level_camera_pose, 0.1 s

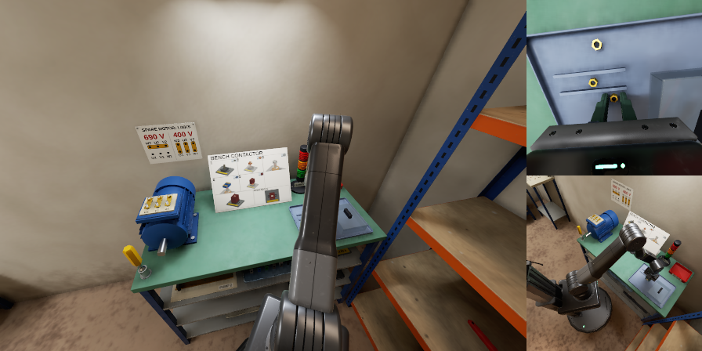R 276 720 630, 0 100 0, 98 0 20, 21. Base. Camera 739, 0 59 81, 100 0 0
R569680408500600500598500520021 B500500500

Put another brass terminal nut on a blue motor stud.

R569680407500600500598500520000
